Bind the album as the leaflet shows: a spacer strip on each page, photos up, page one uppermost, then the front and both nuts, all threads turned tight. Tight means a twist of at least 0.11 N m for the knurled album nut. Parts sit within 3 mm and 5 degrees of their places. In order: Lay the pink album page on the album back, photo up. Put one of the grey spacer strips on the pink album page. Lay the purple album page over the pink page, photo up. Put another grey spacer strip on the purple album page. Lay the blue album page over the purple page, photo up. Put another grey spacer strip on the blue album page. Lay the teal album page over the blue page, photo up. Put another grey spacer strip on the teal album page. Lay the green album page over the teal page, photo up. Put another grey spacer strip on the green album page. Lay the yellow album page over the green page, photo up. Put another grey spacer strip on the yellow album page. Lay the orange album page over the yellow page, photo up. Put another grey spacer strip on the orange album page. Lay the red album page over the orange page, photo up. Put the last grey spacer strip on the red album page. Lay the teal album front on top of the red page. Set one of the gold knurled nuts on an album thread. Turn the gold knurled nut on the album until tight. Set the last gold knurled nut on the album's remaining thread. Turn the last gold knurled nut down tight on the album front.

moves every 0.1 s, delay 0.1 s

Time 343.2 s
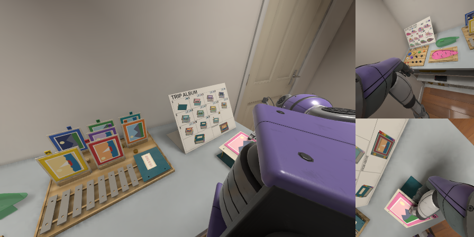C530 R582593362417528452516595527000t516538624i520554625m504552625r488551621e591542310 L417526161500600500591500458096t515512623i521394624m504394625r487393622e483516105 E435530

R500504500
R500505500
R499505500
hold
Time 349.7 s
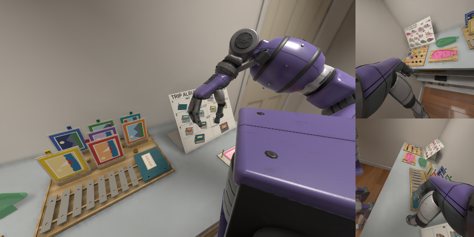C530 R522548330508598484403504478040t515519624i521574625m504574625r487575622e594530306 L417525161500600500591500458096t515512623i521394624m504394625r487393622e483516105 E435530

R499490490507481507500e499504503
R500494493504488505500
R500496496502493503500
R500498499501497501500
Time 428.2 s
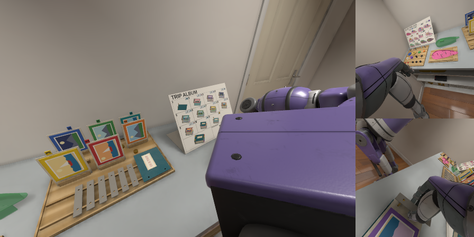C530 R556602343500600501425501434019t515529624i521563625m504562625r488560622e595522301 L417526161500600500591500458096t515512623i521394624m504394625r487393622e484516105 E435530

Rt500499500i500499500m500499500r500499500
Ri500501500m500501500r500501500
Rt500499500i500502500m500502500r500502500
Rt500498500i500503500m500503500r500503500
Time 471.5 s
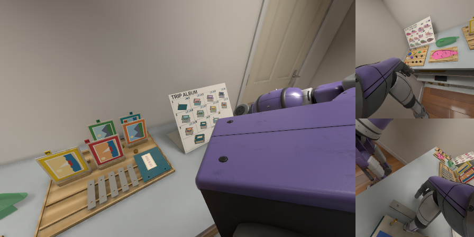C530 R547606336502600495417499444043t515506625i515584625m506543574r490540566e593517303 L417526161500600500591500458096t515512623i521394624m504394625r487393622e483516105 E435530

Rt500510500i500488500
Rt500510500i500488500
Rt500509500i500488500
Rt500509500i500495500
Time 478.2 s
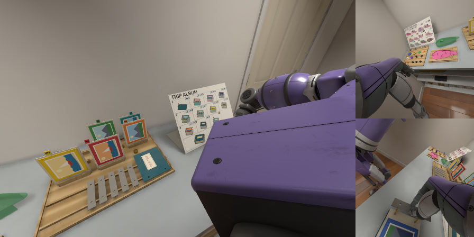C530 R555592344507599487413499450000t514537624i517555626m506544563r490542556e591513304 L417525161500600500591500458096t515512623i521394624m504394625r487393622e483516105 E435530

R499500501
R498500501 B500500497
R496500502500499500500 B500501494
R493500502500498500500 B501501492
R491500503500498500500 B501501490
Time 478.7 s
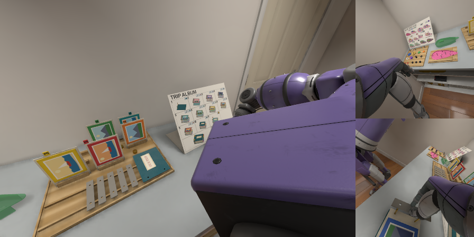C530 R555592344507599487414499450000t514537624i517555626m506544563r490542556e591514304 L417525161500600500591500458096t515512623i521394624m504394625r487393622e483516105 E435530

R489500504500497500500 B501501487
R487500504500497500500 B501501484
R486500504500497500500 B501502482
R485500505500496500500 B501502481
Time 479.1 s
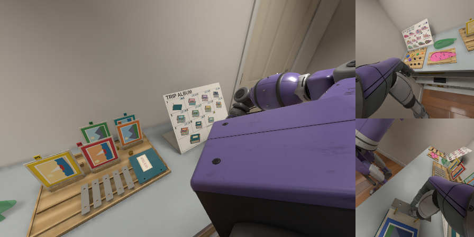C530 R550592346507599487416499446000t514537624i517555626m506544563r490542556e589514308 L417525161500600500591500458096t515512623i521394624m504394625r487393622e483516105 E435530

R483500505500496500500 B501502480
R482500505500496500500e491500513 B501502478
R481500505500495500500 B501502477
R481500504500495500500 B501502477
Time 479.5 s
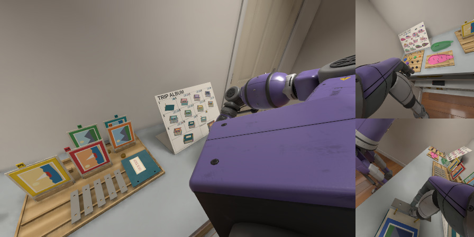C530 R543592348508599488419499441000t514537624i517555626m506544563r490542556e586515313 L417525161500600500591500458096t515512623i521394624m504394625r487393622e483516105 E435530

R481500504500495500500 B501503477
R481500504500496500500 B501503477
R481500503500496500500 B502502478
R482500502500496500500 B502502479
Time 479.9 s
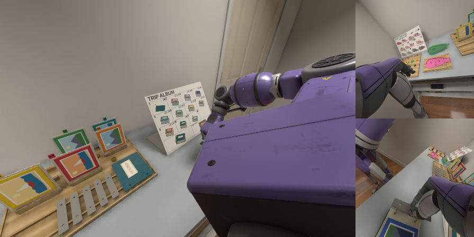C530 R534592350509599488423500436000t514537624i517555626m506544563r490542556e582517318 L417526161500600500591500458096t515512623i521394624m504394625r487393622e483516105 E435530

R483500503500496500500 B501502480
R485500502500496500500 B501502481
R488500501500497500500 B501501484
R489500501500498500500 B501501486
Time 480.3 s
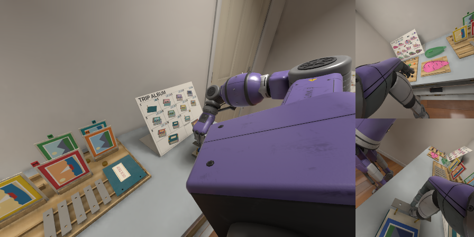C530 R527592351510599489428500431000t514537624i517555626m506544563r490542556e579519323 L417526161500600500591500458096t515512623i521394624m504394625r487393622e483516105 E435530

R490500502500498501500 B500501488
R492500501500498501500 B500501491
R494500500 B500501494
R497500500500499500500 B500500496
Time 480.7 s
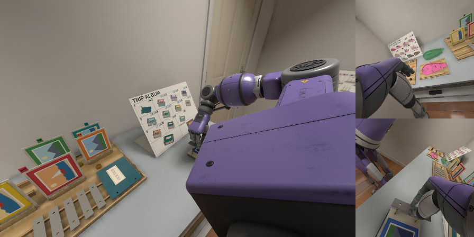C530 R523592351510599489430499429000t514537624i517555626m506544563r490542556e577520325 L417526161500600500591500458096t515512623i521394624m504394625r487393622e483516105 E435530

hold
hold
hold
hold
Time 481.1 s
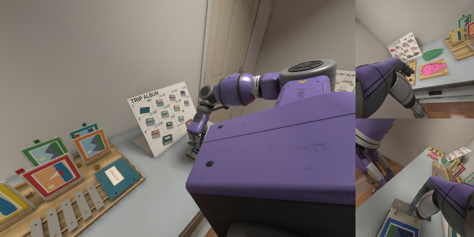C530 R522592351510599489430499428000t514537624i517555626m506544563r490542556e576520325 L417525161500600500591500458096t515512623i521394624m504394625r487393622e483516105 E435530

hold
E514503
E541510
E575518
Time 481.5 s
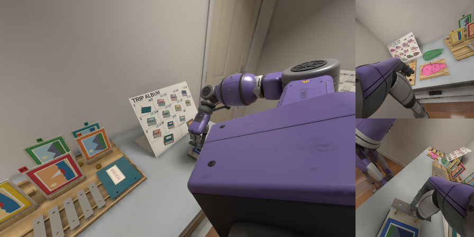C531 R525592351510599489429499430000t514537624i517555626m506544563r490542556e579520323 L415525163500600500590500456096t515512623i521394624m504394625r487393622e480516105 E436530

E601524
E611527
E599524
E570517
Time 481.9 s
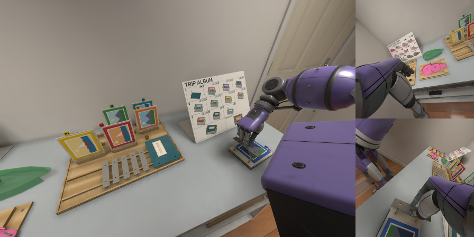C536 R573590330504599486406499465000t514537624i517555626m506544563r490542556e611518284 L396523203500600500564500423096t515512623i521394624m504394625r487393622e432514124 E460536

hold
hold
hold
hold
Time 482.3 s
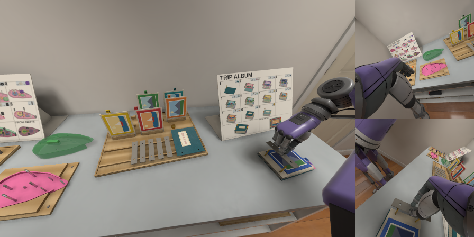C539 R590589315502599485402499482000t514537624i517555626m506544563r490542556e619517263 L393522222500600500549500413096t515512623i521394624m504394625r487393622e415513138 E471539

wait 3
R500502500
R500504500
R500505500
R500506501500500499500
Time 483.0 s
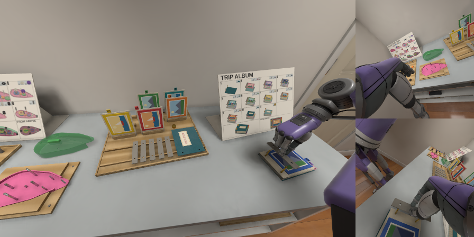C539 R590590315502599485402499483000t514537624i517555626m506544563r490542556e619517263 L393522223500600500549500413096t515512623i521394624m504394625r487393622e414513138 E471539

R500506501
R499506500
R499506500
R500505500
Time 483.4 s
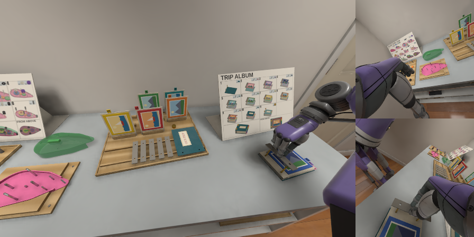C539 R590592315503599485402500483000t514537624i517555626m506544563r490542556e619518264 L393522223500600500549500413096t515512623i521394624m504394625r487393622e414513138 E471539

R501505500501501500500
R500505500
R500505500
R500504500
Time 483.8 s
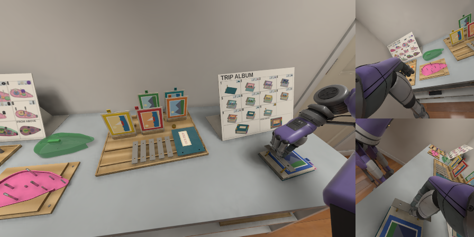C539 R590595315502599486401500483000t514537624i517555626m506544563r490542556e619518264 L393522223500600500549500413096t515512623i521394624m504394625r487393622e414513138 E471539

R500504500
R500504500
hold
hold
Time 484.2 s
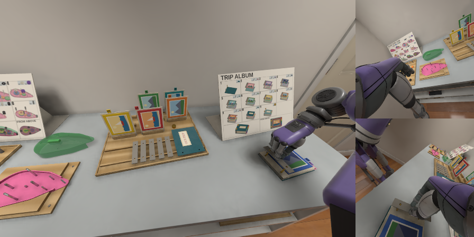C539 R590596315502599486401500483000t514537624i517555626m506544563r490542556e619518265 L393522223500600500549500413096t515512623i521394624m504394625r487393622e414513138 E471539

hold
Rt501507498i500492497r500501500
Rt501501499i499499499m500499504r500499503
Rt501493500i499508500m500499505r500500506
Rt501490500i499511500m500499509r500498509
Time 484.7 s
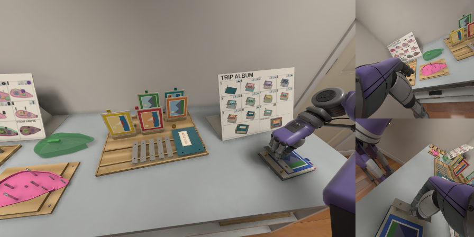C539 R590597315502599486401500483000t514536624i516555626m506544564r490543557e619518265 L393522223500600500549500413096t515512623i521394624m504394625r487393622e414513138 E471539

Ri499511500
Ri499506500m500500505
hold
hold
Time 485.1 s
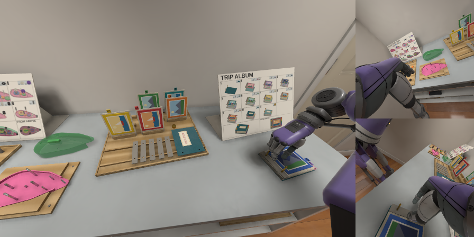C539 R590597315502599486401500483013t515527624i515566626m506543573r490541566e619518265 L393522223500600500549500413096t515512623i521394624m504394625r487393622e414513138 E471539

Rm500500501
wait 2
R500491500
R500483500
R500481500
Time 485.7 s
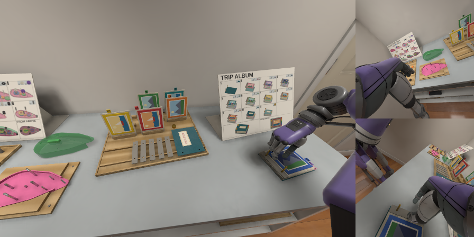C539 R590594315502599486401500483014t515526624i515567626m506543574r490541566e619518264 L393522223500600500549500413096t515512623i521394624m504394625r487393622e414513138 E471539

R499484500
R499491500
R500497500
hold
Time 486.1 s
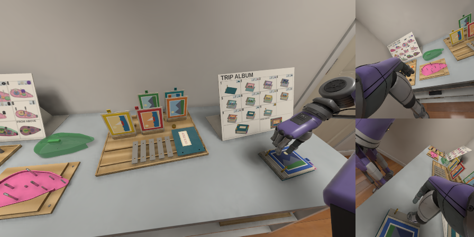C539 R590589315502599486401500483014t515526624i515567626m506543574r490541566e619516262 L393522223500600500549500413096t515512623i521394624m504394625r487393622e414513138 E471539

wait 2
Rt500496501i500505501m500500504r500499501
Rt500485502i500518502m499502519r500498514
Rt500472501i501529501m497522542r499507537
Rt500468498i504527498m496555544r498544553
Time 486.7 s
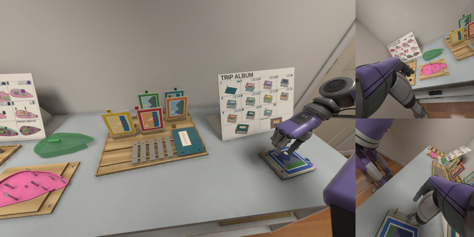C539 R590589315502599486401500483029t515517626i515580628m506543588r490538575e619516262 L393522223500600500549500413096t515512623i521394624m504394625r487393622e414513138 E471539

Rt500476496i506520496m498553528r498561540
Rm501536508r499551516
Rm501518500
Rr500513498
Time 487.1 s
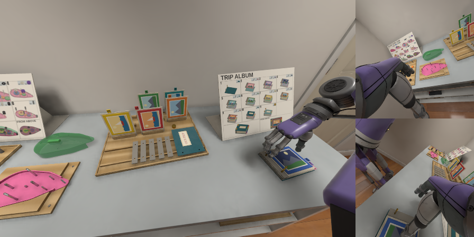C539 R590589315502599486401500483096t515489623i521601626m504599626r488597623e619516262 L393522223500600500549500413096t515512623i521394624m504394625r487393622e414513138 E471539

hold
Rm500501500
hold
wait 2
R494492504500503499500t500512502i500497500m500494500r500495500
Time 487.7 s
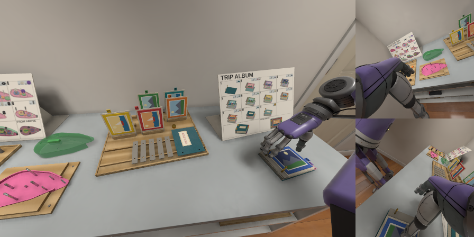C539 R590589315502599486401500483096t515488623i521602625m504606625r488607622e619516262 L393522223500600500549500413096t515512623i521394624m504394625r487393622e414513138 E471539

R485484508500507499500t500518502i500491500m500489500r500489500
R471481516501514499500t500517501m500488500r500489500
R459482523502520499500t500512500i500495498m500488500r500489500
R450482528503525499500t500512500i500493499m500488500r500488500
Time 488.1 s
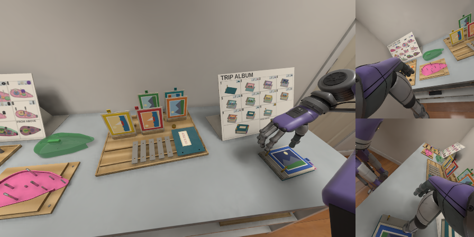C539 R583583319502599486400502495076t515504625i521593626m504596625r488597622e619515262 L393522223500600500549500413096t515512623i521394624m504394625r487393622e414513138 E471539

R445481532503527499500t500514500i500489500m500488500r500488500
R445481534503527500500t500513500i500487500m500488500r500488500
R446481535503526500500t500510500i500488500m500488500r500488500
R447482538504525500500t500507500i500488500m500488500r500488500
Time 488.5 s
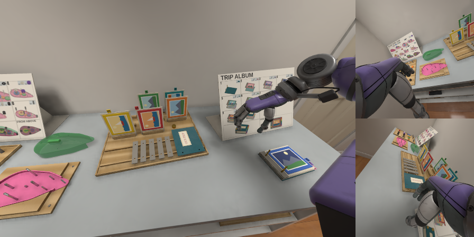C539 R561575333500599489406504533047t515519624i521582625m504581625r488582622e617514268 L393522223500600500549500413096t515512623i521394624m504394625r487393622e414513138 E471539

R448483540504523499500t500501500i500489500m500495500r500490500
R449484543503522499500t500502500i500495500m500495500
R454486545503521500500t500501500i500499500m500499500e468570559
R457487548503521501500t500501500i500499500m500498500e451570559
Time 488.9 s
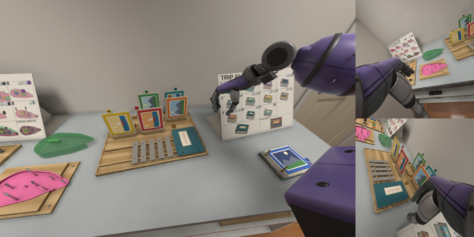C539 R538568350499600494422504563031t515524624i521568625m504571625r488569622e611526287 L393522223500600500549500413096t515512623i521394624m504394625r487393622e414513139 E471539

R455485551503520500500t500502500i500497500e438549557
R455486550503519498500t501506498i500495499m500497499
R455486549503519498500t500501500i500499500m500498500
R455487549503519499500i500501500
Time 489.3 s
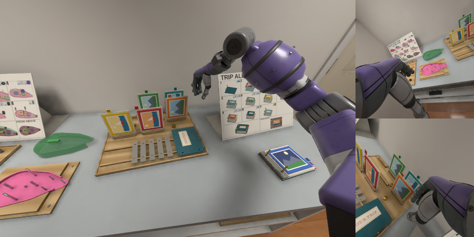C539 R520561371498600497444501583025t515527624i521566625m504569625r488568622e586547311 L393522223500600500549500413096t515512623i521394624m504394625r487393622e414513138 E471539

R455488550503518498500
R458493546503517498500
R462501541503515498500
R476512526503510499500
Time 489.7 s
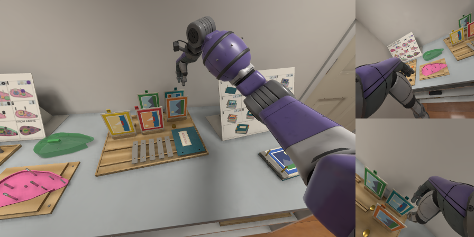C539 R501557392499600499469500595026t515526624i521567625m504567625r488568622e557544323 L393522223500600500549500413096t515512623i521394624m504394625r487393622e414513138 E471539

R490519511502505499500
R498516504
hold
hold
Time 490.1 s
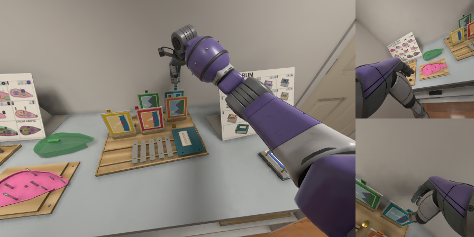C539 R494562399500600501478499598026t515526624i521567625m504567625r488568622e547543324 L393522223500600500549500413096t515512623i521394624m504394625r487393622e414513138 E471539

hold
R502510501501500500500
R502521501
R502527501e508511497
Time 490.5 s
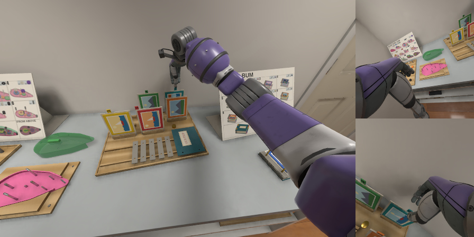C539 R495564399500600502478498598026t515526624i521567625m504567625r488568622e548545324 L393522223500600500549500413096t515512623i521394624m504394625r487393622e414513139 E471539

R500526501
R500524501
R500519500t500503500i500498500m500497500r500497500
R501510500t500505500i500495500m500495500r500495500
